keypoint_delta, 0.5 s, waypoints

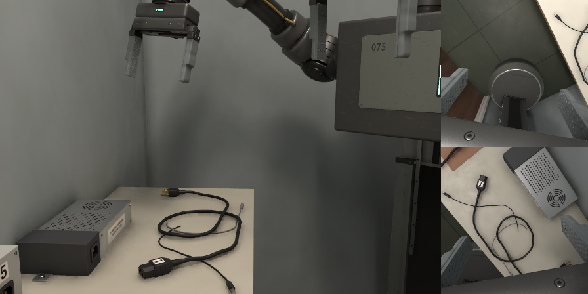R -115 1 780, -19 97 -18, -87 -8 48, 110. L 176 -27 562, 0 100 0, -65 0 76, 110. Camera 318, 0 17 98, 100 1 0

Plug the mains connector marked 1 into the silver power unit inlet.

R555546349482440407465434366 L500500500
